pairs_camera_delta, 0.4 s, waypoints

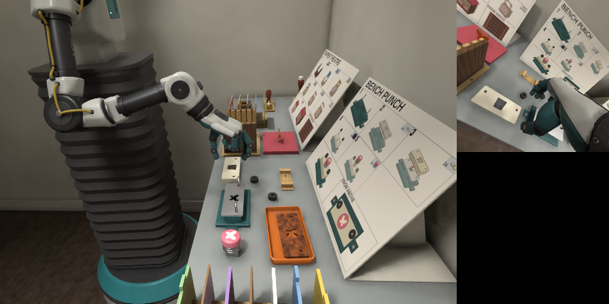R 6 7 764, 7 88 47, 99 -3 -11, 62, tips 15 8 124, 24 85 125, 6 85 126, -10 40 66, -21 39 59. Base. Camera 460, -7 -88 -47

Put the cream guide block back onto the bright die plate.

position x=+1 y=+1 z=+67 rotation rx=+0.0 ry=-0.7 rz=+0.3 grip=+1 thumb thumb_x=+0 thumb_y=+0 thumb_z=+0 middle middle_x=+0 middle_y=+0 middle_z=+0 ring ring_x=+0 ring_y=+0 ring_z=+0 little little_x=+0 little_y=+0 little_z=+0 | base forward=+0 left=+0 turn_left=+0.0
